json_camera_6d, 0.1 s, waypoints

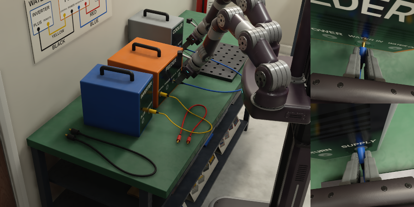R 165 -322 2409, -56 49 66, 46 -48 75, 14. L 118 -115 2094, -52 53 67, 45 -49 74, 14. Base. Camera 2019, 2 -83 -55
{"right": {"position": [0.165, -0.322, 2.409], "rotation": [-0.685, -0.728, -0.044, 0.461, -0.479, 0.747], "gripper": 0.014}, "left": {"position": [0.118, -0.115, 2.094], "rotation": [-0.726, -0.688, -0.011, 0.455, -0.492, 0.742], "gripper": 0.014}, "base": [0.000, 0.000, 0.000]}

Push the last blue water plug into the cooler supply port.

{"right": {"position": [0.165, -0.322, 2.407], "rotation": [-0.684, -0.728, -0.049, 0.457, -0.480, 0.749], "gripper": 0.000}, "left": {"position": [0.109, -0.119, 2.099], "rotation": [-0.724, -0.690, -0.012, 0.457, -0.493, 0.741], "gripper": 0.000}, "base": [0.000, 0.000, 0.000]}
